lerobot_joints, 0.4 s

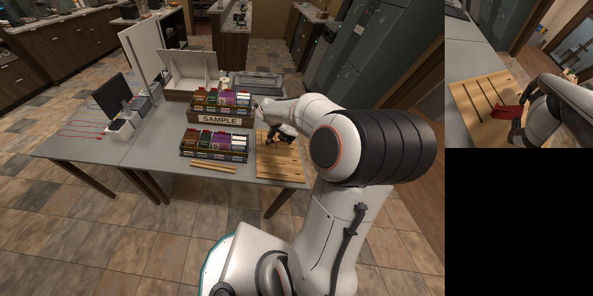R joints -25 21 104 -62 61 83, 638 140 91, -1 0 -100, 68 -73 -1, 21, tips 24 37 155, 24 96 156, 9 64 89, -14 60 80, -31 59 73. Torso joints 447. Base. Camera 11 189 712, 58 26 -77, 41 -91 0
{"j1.pos": -25.1, "j2.pos": 21.0, "j3.pos": 104.1, "j4.pos": -62.2, "j5.pos": 61.3, "j6.pos": 83.4, "grip.pos": 16, "thumb_x.pos": 24.3, "thumb_y.pos": 37.3, "thumb_z.pos": 154.9, "index_x.pos": 24.3, "index_y.pos": 95.9, "index_z.pos": 156.4, "middle_x.pos": 9.2, "middle_y.pos": 64.0, "middle_z.pos": 89.4, "ring_x.pos": -14.2, "ring_y.pos": 60.4, "ring_z.pos": 80.2, "little_x.pos": -31.2, "little_y.pos": 59.2, "little_z.pos": 72.8, "t1.pos": 447.1, "forward.pos": 0.0, "left.pos": 0.0, "turn_left.pos": 0.0}

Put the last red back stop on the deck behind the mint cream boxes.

{"j1.pos": -24.3, "j2.pos": 22.6, "j3.pos": 100.6, "j4.pos": -62.9, "j5.pos": 68.6, "j6.pos": 78.6, "grip.pos": 5, "thumb_x.pos": 24.7, "thumb_y.pos": 41.8, "thumb_z.pos": 153.6, "index_x.pos": 24.2, "index_y.pos": 92.2, "index_z.pos": 155.0, "middle_x.pos": 9.2, "middle_y.pos": 64.0, "middle_z.pos": 89.3, "ring_x.pos": -14.4, "ring_y.pos": 60.6, "ring_z.pos": 79.8, "little_x.pos": -30.5, "little_y.pos": 58.9, "little_z.pos": 73.3, "t1.pos": 447.1, "forward.pos": 0.0, "left.pos": 0.0, "turn_left.pos": 0.0}
